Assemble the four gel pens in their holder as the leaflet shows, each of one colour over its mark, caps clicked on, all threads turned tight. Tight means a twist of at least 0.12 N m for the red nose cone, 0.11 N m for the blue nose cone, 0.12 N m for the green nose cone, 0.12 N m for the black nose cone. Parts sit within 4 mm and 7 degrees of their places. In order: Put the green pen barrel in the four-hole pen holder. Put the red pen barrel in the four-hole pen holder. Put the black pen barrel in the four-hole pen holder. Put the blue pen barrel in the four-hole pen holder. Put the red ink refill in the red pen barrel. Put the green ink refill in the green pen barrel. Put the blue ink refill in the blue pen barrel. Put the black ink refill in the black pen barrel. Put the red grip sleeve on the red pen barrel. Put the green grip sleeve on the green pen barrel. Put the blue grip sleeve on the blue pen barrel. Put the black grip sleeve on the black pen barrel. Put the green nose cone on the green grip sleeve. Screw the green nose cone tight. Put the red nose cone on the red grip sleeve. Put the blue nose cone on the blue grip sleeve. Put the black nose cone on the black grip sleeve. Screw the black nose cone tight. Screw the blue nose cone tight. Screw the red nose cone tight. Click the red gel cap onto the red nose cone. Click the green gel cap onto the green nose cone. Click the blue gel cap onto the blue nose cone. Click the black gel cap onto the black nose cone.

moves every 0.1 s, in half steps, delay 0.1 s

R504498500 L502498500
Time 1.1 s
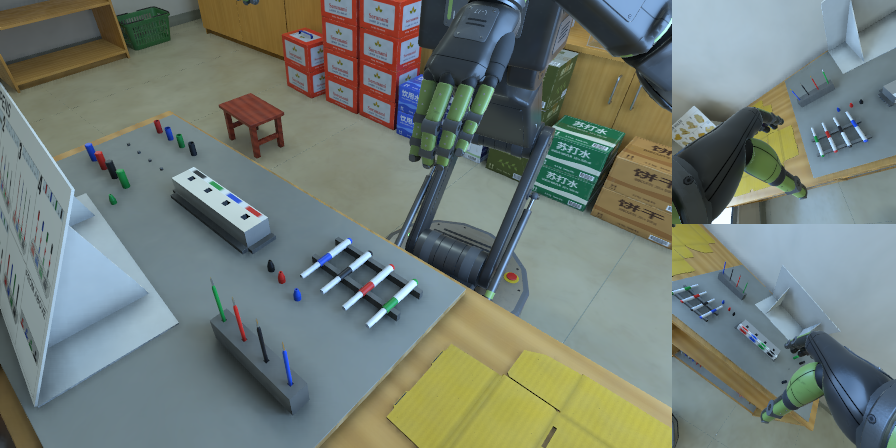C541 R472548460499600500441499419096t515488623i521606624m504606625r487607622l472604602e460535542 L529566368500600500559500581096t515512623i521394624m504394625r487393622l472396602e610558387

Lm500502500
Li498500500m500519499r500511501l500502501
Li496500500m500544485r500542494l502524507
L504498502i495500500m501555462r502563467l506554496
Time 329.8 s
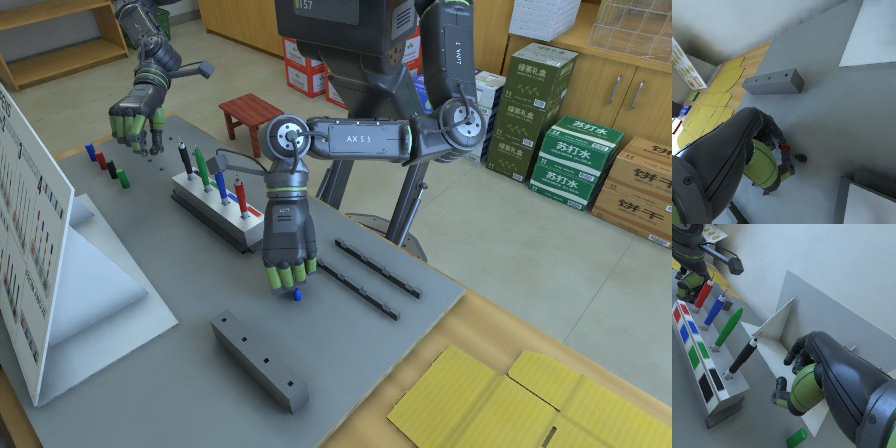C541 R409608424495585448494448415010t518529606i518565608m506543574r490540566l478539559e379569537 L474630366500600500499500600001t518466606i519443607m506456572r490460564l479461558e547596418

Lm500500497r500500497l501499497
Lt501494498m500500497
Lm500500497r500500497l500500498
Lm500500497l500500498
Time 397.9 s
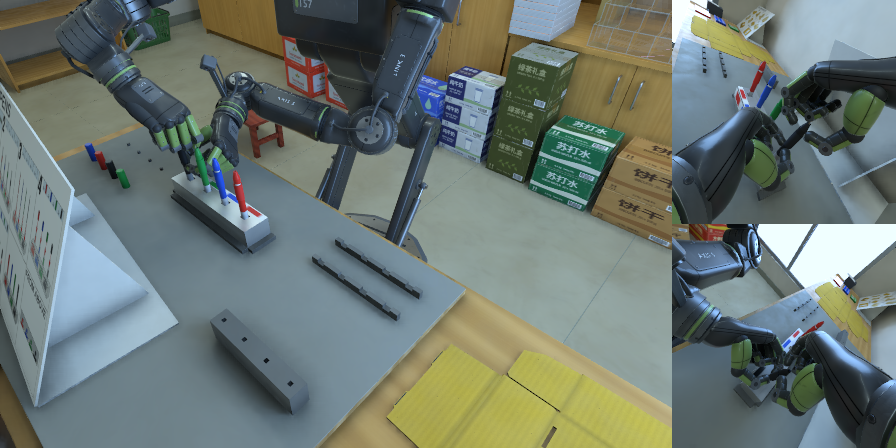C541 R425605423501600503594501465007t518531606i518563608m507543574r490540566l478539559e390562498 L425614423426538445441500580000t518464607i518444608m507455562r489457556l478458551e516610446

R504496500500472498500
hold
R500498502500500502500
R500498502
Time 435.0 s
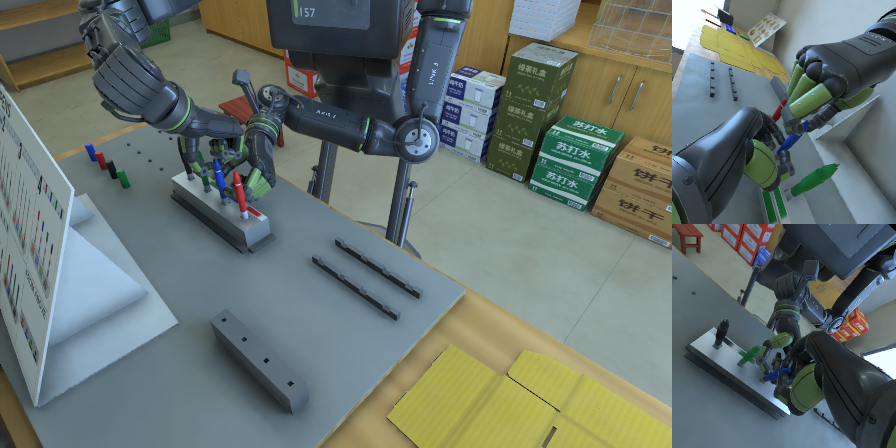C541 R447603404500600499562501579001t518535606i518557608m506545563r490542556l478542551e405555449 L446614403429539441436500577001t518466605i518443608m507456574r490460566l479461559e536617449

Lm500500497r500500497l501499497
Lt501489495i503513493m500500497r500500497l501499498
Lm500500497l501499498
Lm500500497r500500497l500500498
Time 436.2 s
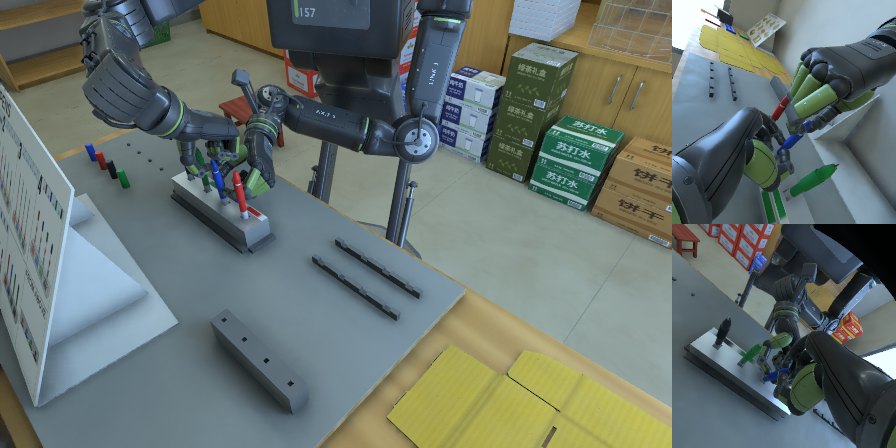C541 R446603403504600502562496579001t518535606i519557608m506545563r490543556l478542551e407556449 L445614403429539441436500577000t518465606i518443608m507456563r490459557l478459551e536617449

R502500500500510500500
R502498500502544502500t501511494i502489493
R500498502502578502500t501511495e440508543
R498498502502596502500t501509496i502491495m500500499
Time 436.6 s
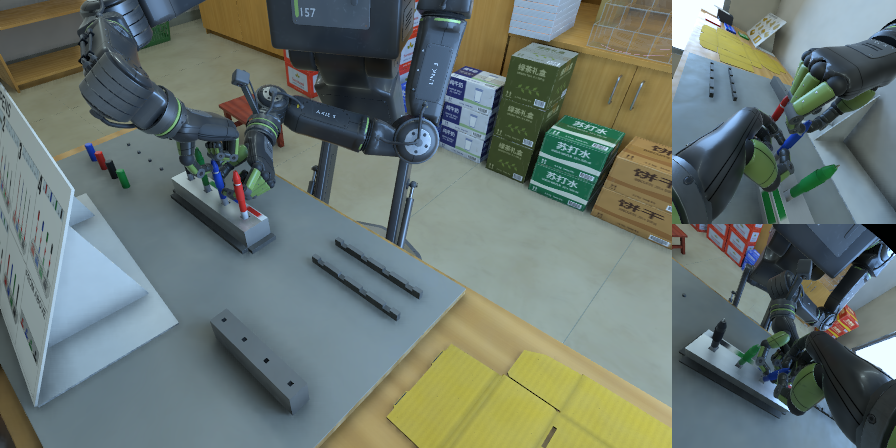C541 R446603403503600502572496569001t518535606i518557608m506545563r490543556l478542551e404557450 L445614403429539441436500577000t518464606i518443608m507455562r490458556l478459551e536617449

R498498502504598502500t501507497i502492496
R500498500504598502500t501509496i502491495e434504569
R500500500502598502500t501508497i501492496
R500500500502598502500t501507497i501494496e447486566
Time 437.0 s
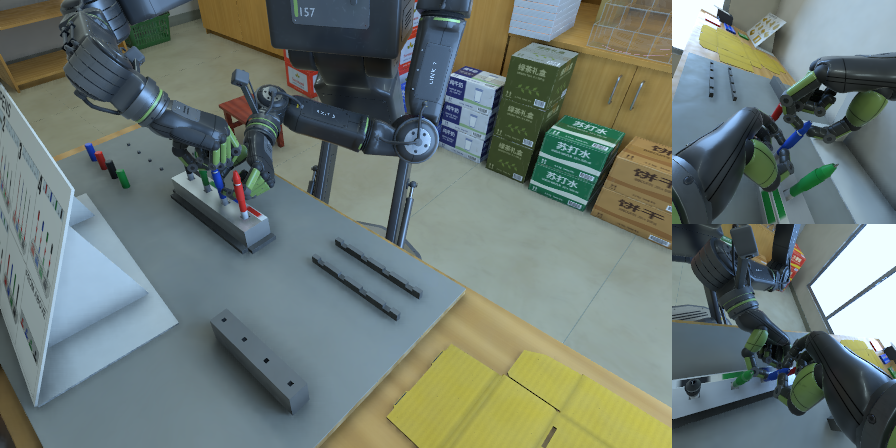C541 R445603403502600502600498505001t518535606i519557608m506545562r490543556l478542551e390558463 L445614403429539441436500577000t518465606i518443608m507455562r490458556l478459551e536617449

R500500500502598502500t501506498i501495497
R500500500502590500500t501507497i501494497
R500498502502582500500i501493496
R502500502504580502500t501508496i501492496e491498515
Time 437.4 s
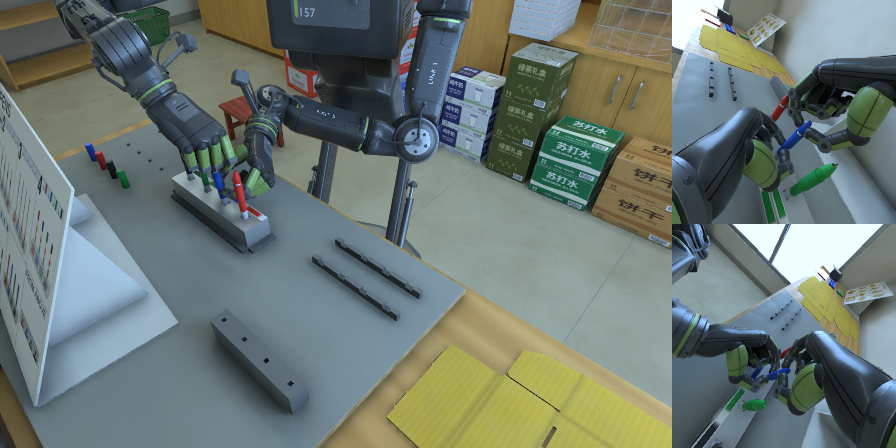C541 R445603403502600501580499440001t518535606i519557608m506545562r490543556l478542551e380554475 L445614403429539441436500577000t518464606i518443608m507455562r490458556l478459551e536617449

R504500502502580502500t501509495i501491495e502530504
R502500502502584502500t502510495e511542493
R502500502504592502500
R502498500504598502500
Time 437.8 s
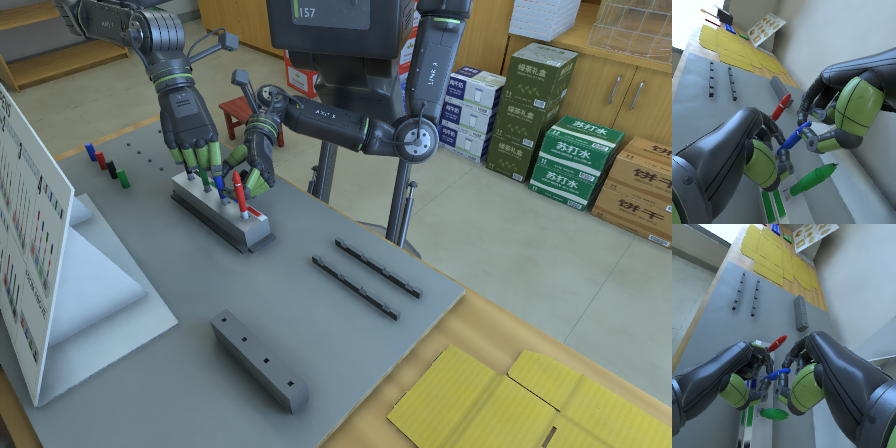C541 R445603403503600502533501405001t518535606i518557608m506545562r490543556l478542551e380558477 L445614403429539441436500577000t517464605i518443608m507455562r490458556l478459551e536617449

R504498500504598504500
R504498502504586504500t501507497i501494497
R502498502502552502500t500502499i500498499
Rt500498500i500501500
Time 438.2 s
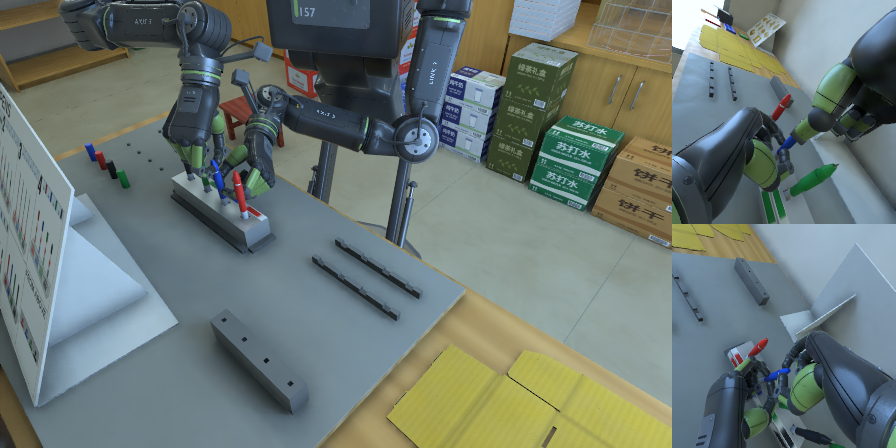C541 R445603403504600502466503406001t518535606i518557608m506545562r490543556l478542551e387561467 L445614403429539441436500577000t517464605i518443609m507455562r490458556l478459551e536617449

Rt500496501i499504500
Rt500495501
Rt501497500i500503500
Rt501500499i500503499m500499505r500500503l500499501
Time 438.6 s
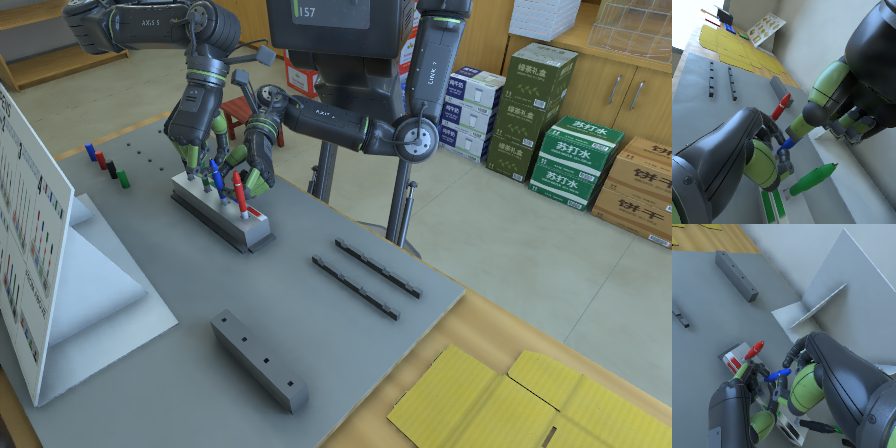C541 R445603404504600502458503409006t517531607i518560608m506545562r490543556l478542551e389561465 L445614403429539441436500577000t517465606i518443608m507455562r490458556l478459551e536617449

Rt500501499m500499506r500498506l501498505
R502498500500488500500i500501500m500500506r500499504l500498504
R502500500498446500500m500500506r500498505l501498504
R502500500498410500500m500500505l500499504e456484555
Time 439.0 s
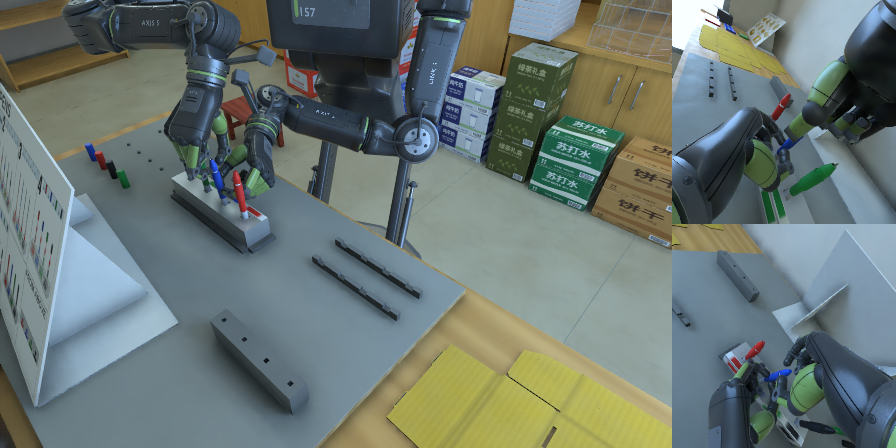C541 R445603403503600502461503408007t518531606i518563608m506544568r490542561l479540555e388561466 L445614403429539441436500577000t517465606i518443608m507455562r490458556l478459551e536617449

R500500500496400498500m500499504r500498503
R502498500496402496500r500500502l500500503e468478544
R502498500496408496500r500500502
R502496498496412496500m500500501
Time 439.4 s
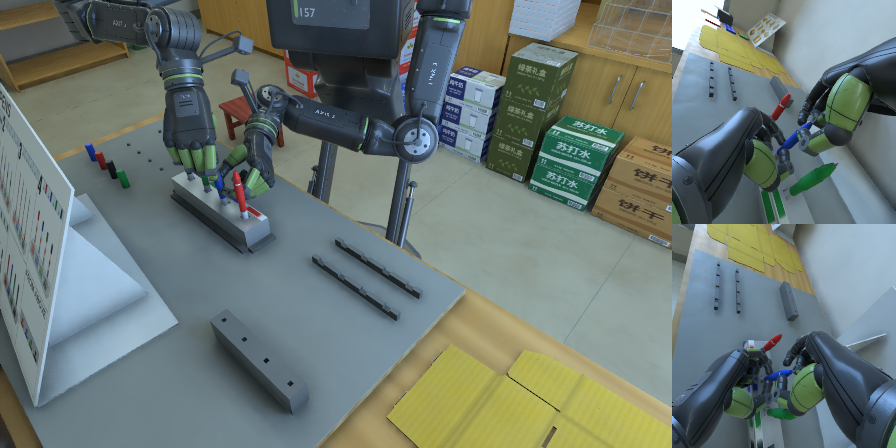C541 R445604403502600502528502404007t518531606i518563608m506543573r490540565l478539559e381558476 L445614403429539441436500577000t517465606i519443608m507455562r490458556l478459551e536617449

R504496498496414496500
R504496500496414496500
R504498500496412498500
R504498500496404498500
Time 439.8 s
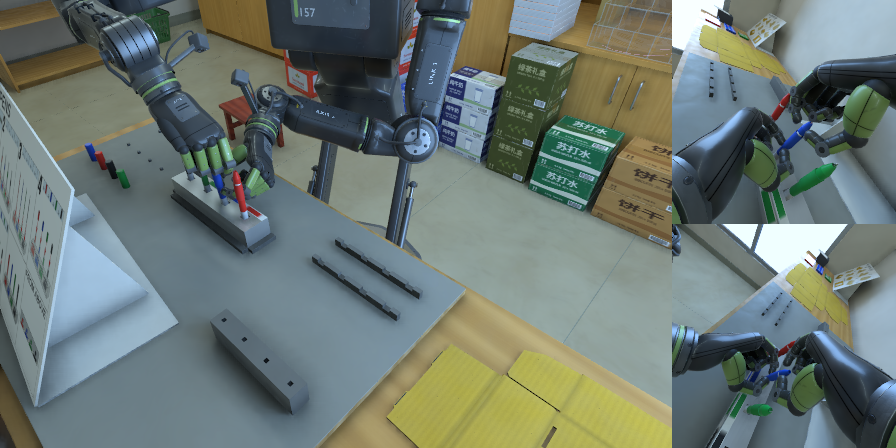C541 R445603403502600502580499440007t518531606i518563608m506543574r490540566l478539560e381558475 L445614403429539441436500577000t517465606i519443608m507455562r490458556l478459551e536617449

R506498502496396498500
R506498502496392496500e560500426
R506498502498390498500t500503501i500496500
R504498502496388500500t500500501i501495500
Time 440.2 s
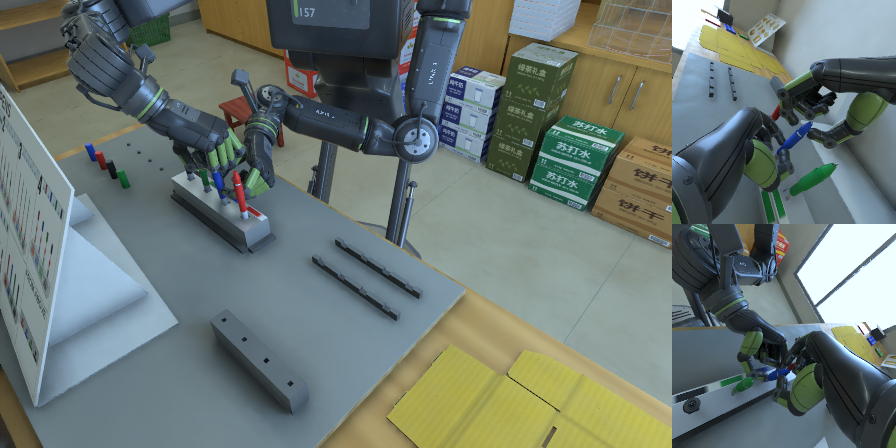C541 R446604403503600501600496509007t518531606i518563608m506543574r490540566l478539560e390561463 L445614403429539441436500577000t517465606i519443608m507455562r490458556l478459551e536617449

R504498504496392500500i501495500
R502498504498426500500i501494500
Rt500500499i500495499
Ri500495499
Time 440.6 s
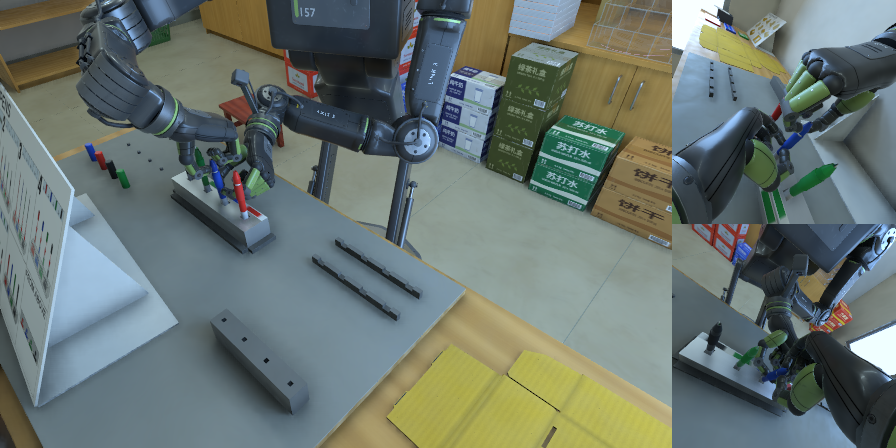C541 R447604403505600501569496572004t518531607i519557608m506543574r490540566l478539560e405559450 L445614403429538441436500577001t517465606i519443608m507455562r490458556l478459551e536617449

R498498502500502502500t500504498i500497498m500500499
R500498500502530502500t500507497i501495496m500500497r500500497l501501498e479496514
R500498498502570504500t501510496i502492494
R498498500502592504500m500500497r500500497l501500497
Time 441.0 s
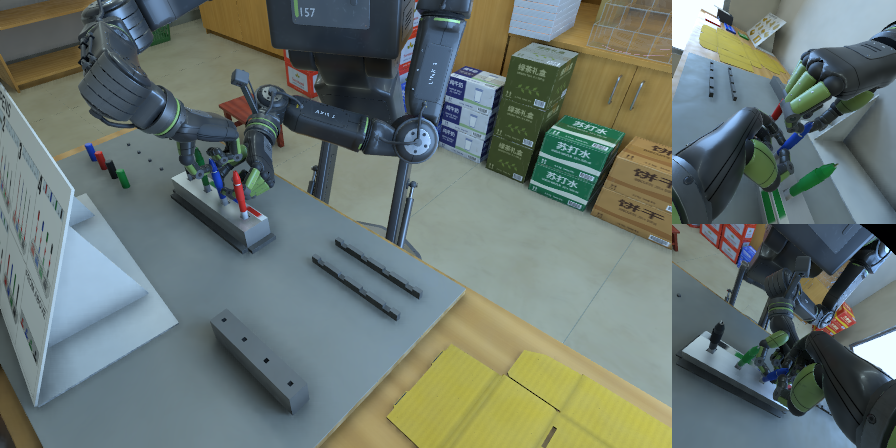C541 R446604403504600502573496568001t517533606i519555608m507543573r490540565l479539559e404558451 L445614403429538441436500577001t518465606i519443608m507455562r490458556l478459551e536617449

R498498502502596502500t501509496i502490495m500500497r500500497l501500497
R500498502504598500500m500500497r500500497e435502567
R502498502504598500500m500500497r500500497l500500498
R500500502502598502500t502509496m500500497r500500497l500500498
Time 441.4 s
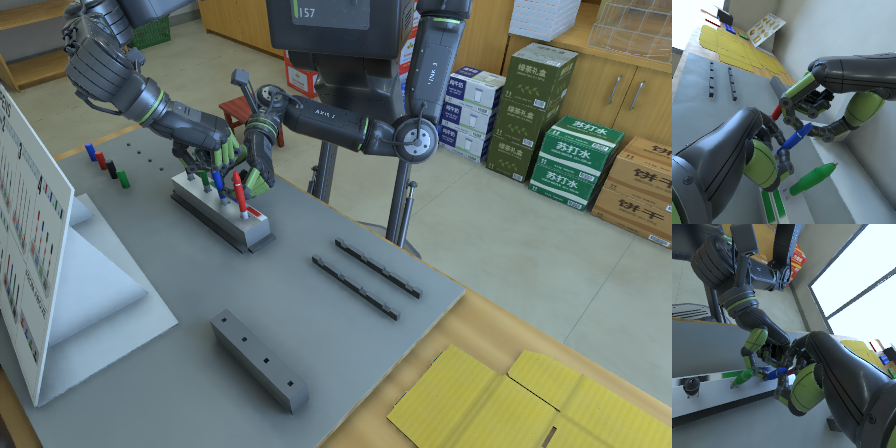C541 R446604403502600502600498506000t516534606i520555608m507543569r490540561l479539555e390560463 L445613403429539441436500577001t517465606i519443608m507455562r490458556l478459551e536618449

R500500502502596502500
R502500502502592502500t503509495m500500497r500501498l500501498
R502500502502588502500 Lt502490495i503513491r499499500
R504500504502586502500e490510519
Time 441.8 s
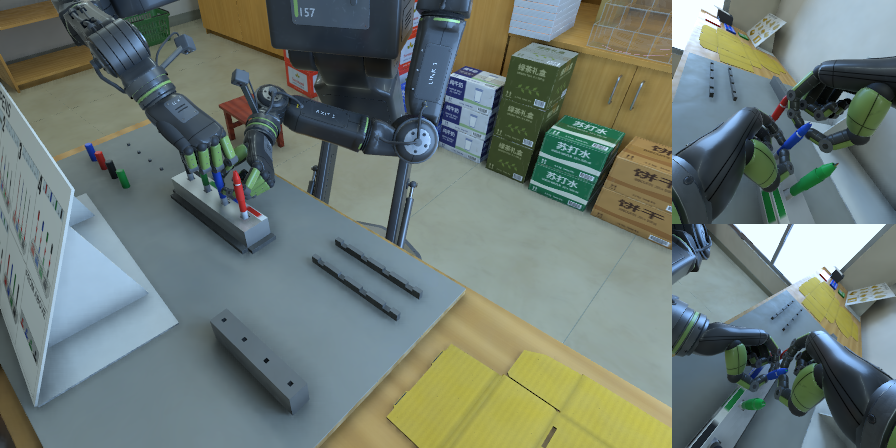C541 R445603403502600502580500440000t516534607i521555609m507543566r491540558l479540553e381557475 L445614403429539441436500577001t517465605i519443608m507455562r490458556l478459551e536617449

R504500504502588502500i500490494m500501498r499501499l500501499e504536506
R504500504502592502500
R504500502502596502500
R504500502502596502500i502491494m500501500r500501499l500501499
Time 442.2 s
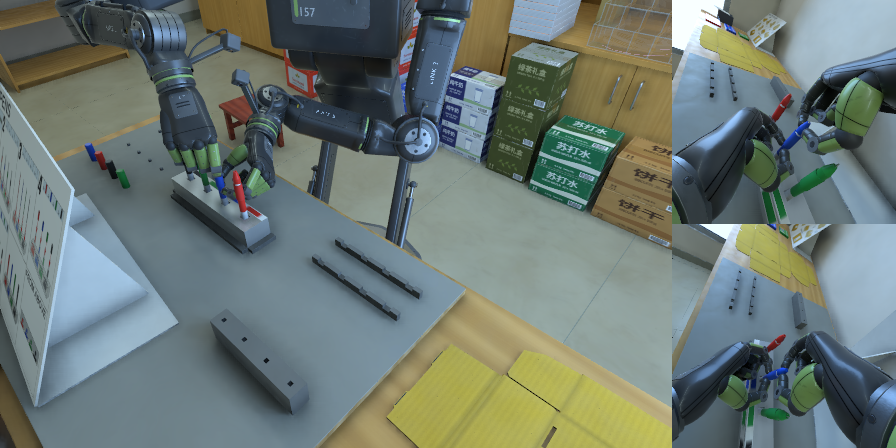C541 R444603403502600503528502404000t517534606i519555608m507544563r490541557l478541552e381561476 L445614403429539441436500577001t517465605i518443608m507455562r489457556l478459551e536617449

R506500502502596504500e543504439
R506498502502580504500
R506498502500542502500
R504498502500512502500
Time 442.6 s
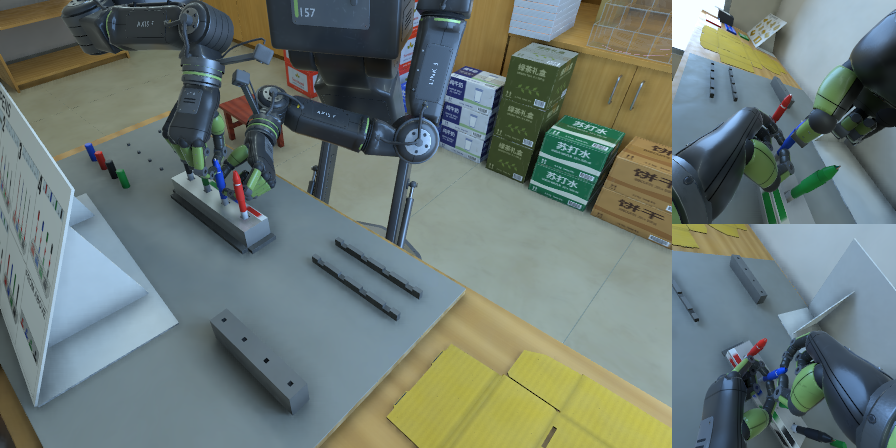C541 R445603403503600502469503405001t517534606i521555608m507545563r490542556l478542551e388562466 L446614403429539441436501577001t518465605i518443608m507455562r489457556l478459551e536618449

L496498504
hold
R504498500500500500500t502505498i499494497
Rt500501500i500499500
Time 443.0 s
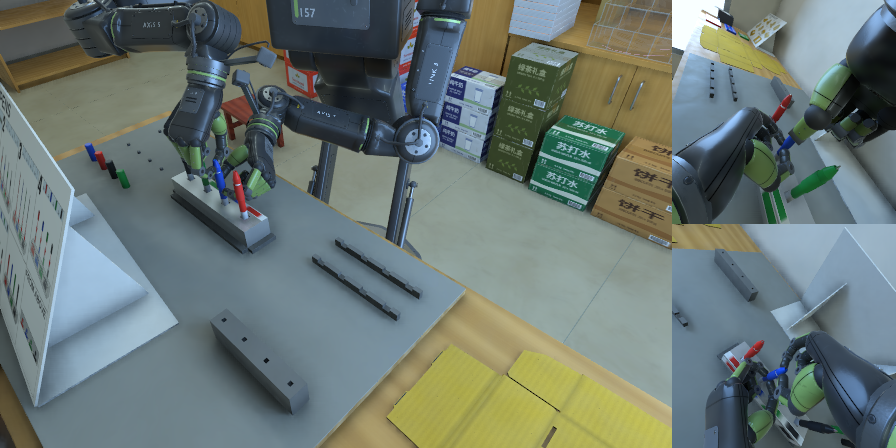C541 R444603403503600502458503409001t517534606i521555608m507545563r490542556l478542551e389563465 L446614403429539441436500577001t518465605i518443608m507455562r489457556l478459551e536618449

Rt500498500i501502500
Rt500495501i501504500
Rt500495500i500504500
Ri500506500m500500501r500500501l500500501
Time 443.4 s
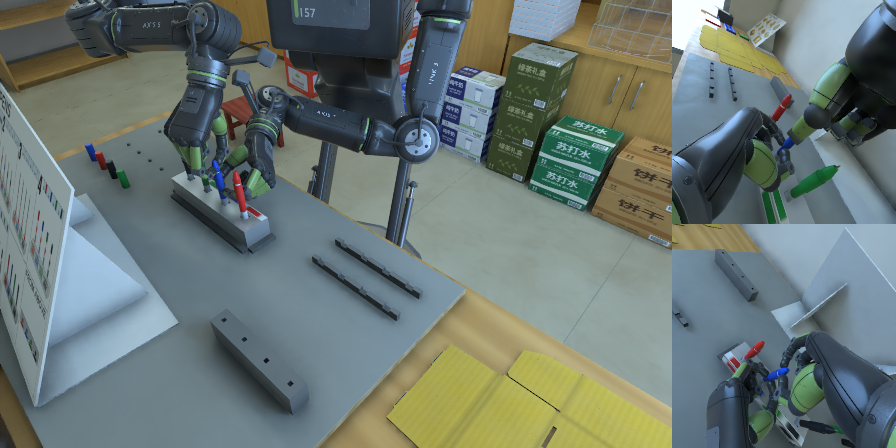C541 R445603403503600502458503409004t517532607i522557609m507545563r490542556l478542551e389563465 L445614403429538441436500577001t518465606i519444608m507455562r489457556l478459551e536618449

Rt500501499i498504499m500499505r500500503l501498503
Rm500500506r500499503l501497504
R502498502500480500500t501502500i498500500m500500506r500498507l500499504
R502500500498438498500i498500500m500500505r500499505l500500503e465486541
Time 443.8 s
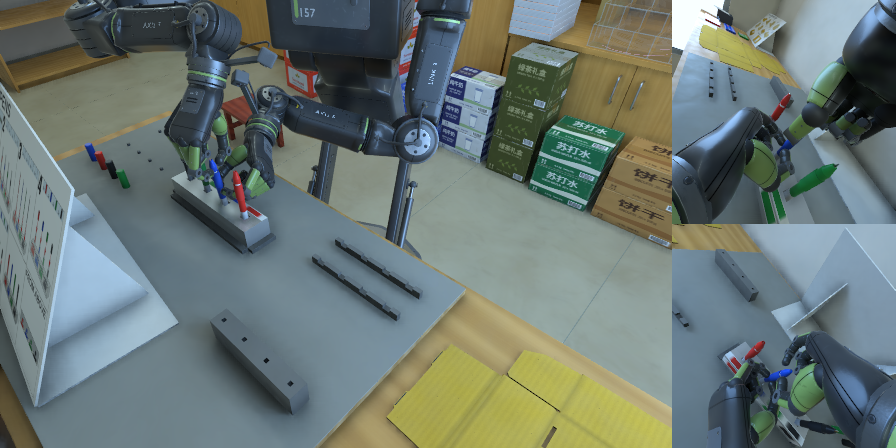C541 R445603403503600502458503409008t517530606i520563608m507544567r490542559l479540554e389563465 L445614403429539441436500577001t518465606i519444608m507455562r489457556l478459551e536617449

R500498500498408498500m500499505l500500503
R500496502496400498500r500500502
R502496500496402496500r500500502l500500502e468480544
R502498498496408496500
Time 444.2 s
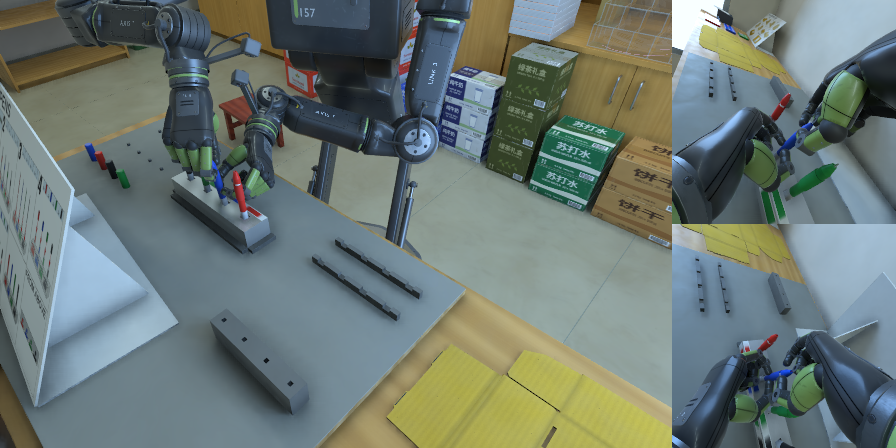C541 R445604403502600503514503401007t518531607i518563608m507544574r490541564l478540558e382560474 L445614403429539441436501577001t518465606i519444608m507455562r489457556l478459551e536617449

R502496496496414496500r500500501l501500501
R504496500496416496500
R504496500496414496500
R504498500496410496500l500499501
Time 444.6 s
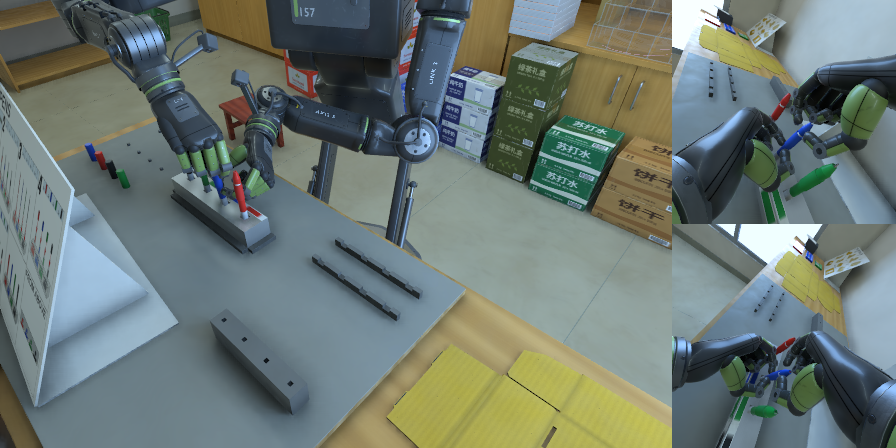C541 R445604403502600502571500430007t518531607i518563608m507544574r490540566l479540559e380558476 L445614403429538441436501577001t518465606i519444608m507455562r489457556l478459551e536617449

R506498500496402498500
R506498502496394498500
R506498502496390498500e562498427
R506498502496390498500t500505500i500495500e570482421
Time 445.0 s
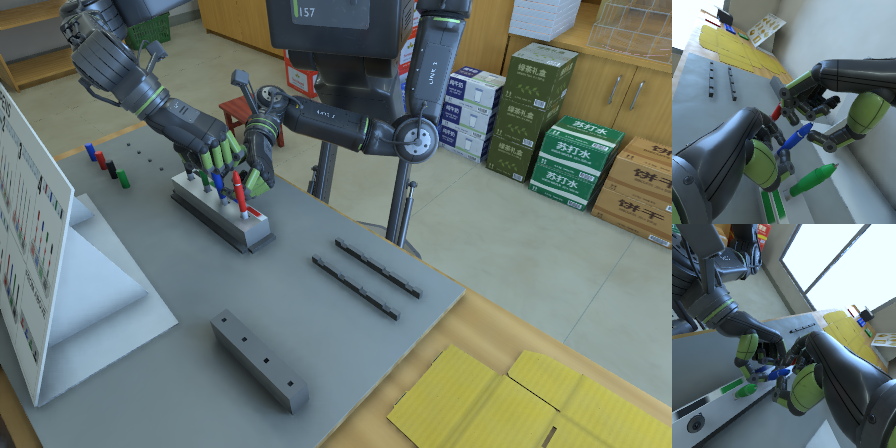C541 R445604403502600502600498493007t518531607i518563608m507544574r490540566l479539560e388562466 L445614403429539441436500577001t518465606i519444608m507455562r489457556l478459551e536617449

R504496504496390498500
R504496504498396498500t500500499i501495500e577478436
R504496502500434500500i501495500
Ri501495500
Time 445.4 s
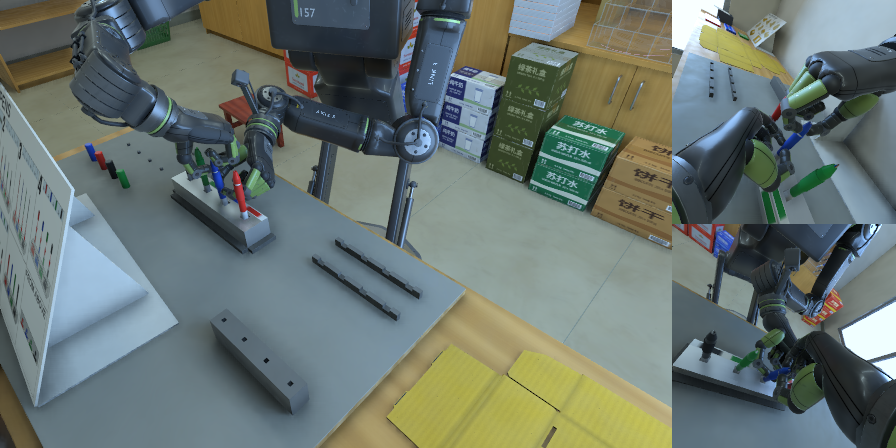C541 R446604403505600502575495566002t518533607i518558608m507544574r490540566l479539560e403558452 L445614403429539441436500577001t518465606i519444608m507455562r489457556l478459551e536617449

R498498504500496504500t500499500i500497500
R498498504500506502500t500503499i500497498l500500499
R500500500500540502500t501507497i501494495m500500497r500500497l501500497
R500500500502574504500t501510496i502492494
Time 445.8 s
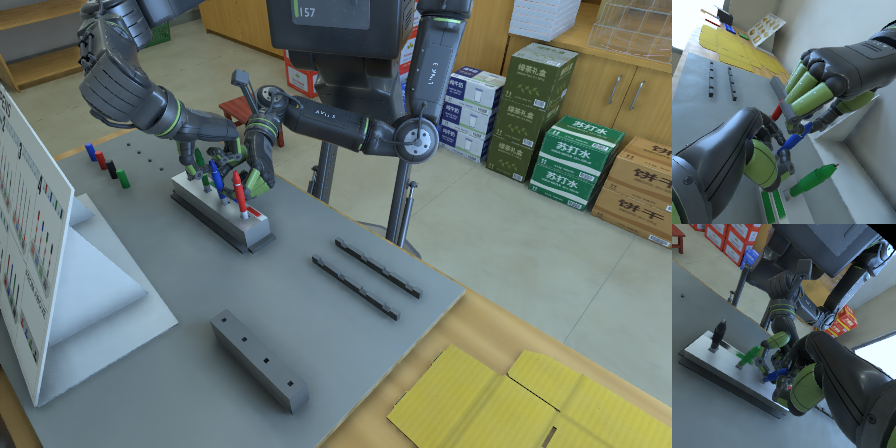C541 R446604404504600502568496573003t518532606i519555609m507544574r490540566l479539560e405557450 L445614403429538441436500577001t518465606i519444608m507455562r489457556l478459551e536617449

R498498500502592504500t501508497m500500497r500500497l501501497e433512557
R498498502502596502500m500500497r500500497l501501497
R500500502502598500500m500500497e435498567
R500500500504598502500t501507496m500500497r500500497l500500498
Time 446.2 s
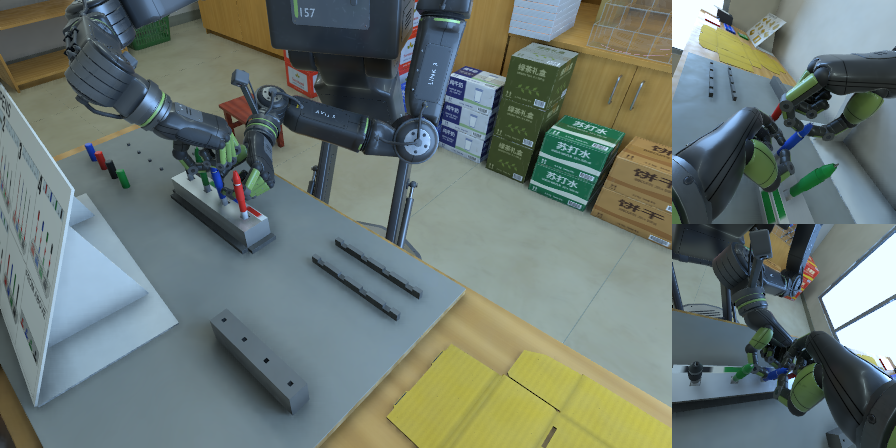C541 R445604403502600501598498520001t517534606i520556608m507544570r490540562l479540556e392560461 L445614403429538441437500577001t518465606i519444608m507455562r489457556l478459551e536617449

R500500502504596502500
R502500502502596502500m500500497r500501497l500500498
R502500502502592502500
R502500502502586502500m500500497r500501498l500501498
